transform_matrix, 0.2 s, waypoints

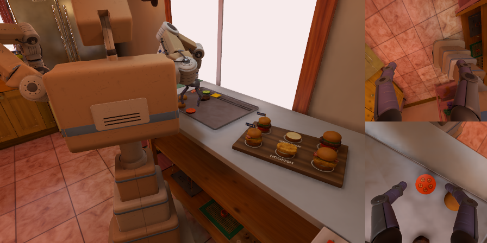R 286 -369 62, -26 23 -94, 65 76 0, 83, tips 0 -50 146, 0 49 147. L 330 371 209, 0 0 -100, 0 -100 0, 126, tips 0 75 146, 0 -74 147. Base. Camera -811 -58 572, 85 -20 -49, -26 -97 -5
right matrix: -0.709 0.655 -0.263 0.286 0.614 0.756 0.226 -0.369 0.347 -0.002 -0.938 0.062; gripper: 0.083; thumb: 0.000 -0.050 0.146; index: 0.000 0.049 0.147
left matrix: 1.000 0.000 -0.002 0.330 0.000 -1.000 -0.001 0.371 -0.002 0.001 -1.000 0.209; gripper: 0.126; thumb: 0.000 0.075 0.146; index: 0.000 -0.074 0.147
base: 0.000 0.000 0.000

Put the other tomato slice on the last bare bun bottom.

right matrix: -0.709 0.655 -0.261 0.286 0.615 0.756 0.226 -0.370 0.345 -0.001 -0.938 0.061; index: 0.000 0.050 0.147
left matrix: 1.000 0.000 -0.003 0.330 0.000 -1.000 0.000 0.371 -0.003 0.000 -1.000 0.209
